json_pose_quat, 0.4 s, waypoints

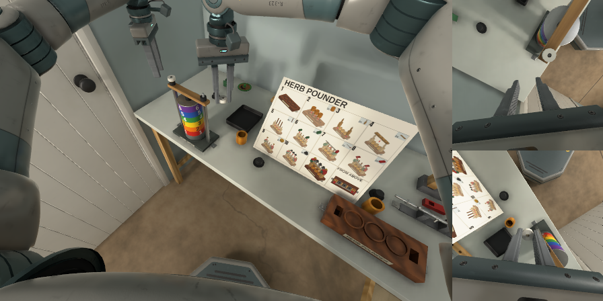R 609 90 271, -1 0 -100, -29 96 0, 26. L 761 366 258, 0 0 -100, -99 -16 0, 41. Base. Head 8 52. Camera 132 13 625, 61 9 -79, 14 -99 0
{"right": {"position": [0.609, 0.090, 0.271], "rotation": [0.006, 0.147, -0.989, 0.000], "gripper": 0.026}, "left": {"position": [0.761, 0.366, 0.258], "rotation": [0.001, -0.761, 0.649, -0.001], "gripper": 0.041}, "base": [0.000, 0.000, 0.000], "head": [0.141, 0.908]}

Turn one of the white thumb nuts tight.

{"right": {"position": [0.654, 0.166, 0.296], "rotation": [-0.001, 0.264, -0.964, 0.003], "gripper": 0.021}}
